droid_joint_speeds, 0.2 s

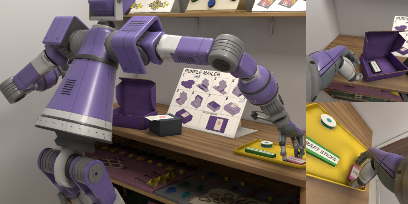R joints 54 93 -74 84 59 -22 34, 348 -639 25, -15 -21 -97, 95 -30 -9, 64, tips 15 7 125, 24 86 125, 6 86 125, -10 40 66. L joints -14 42 39 127 73 -60 26, 356 341 133, 15 -56 -82, -96 -27 0, 31, tips 15 -24 125, 24 -70 126, 6 -70 125, -10 -40 66. Torso joints 467. Base. Camera -1154 -1120 524, 79 58 -19, 59 -81 0

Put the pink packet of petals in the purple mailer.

[0.00, 0.00, 0.00, 0.00, 0.00, 0.00, 0.00, 0.33, 0.000, 0.000, 0.000, 0.000, 0.000, 0.000, 0.000, 0.000, 0.000, 0.000, 0.000, 0.000, 0.00, 0.00, 0.00, 0.00, 0.00, 0.00, 0.00, 0.67, 0.000, 0.000, 0.000, 0.000, 0.000, 0.000, 0.000, 0.000, 0.000, 0.000, 0.000, 0.000, 0.000, 0.000, 0.000, 0.00]
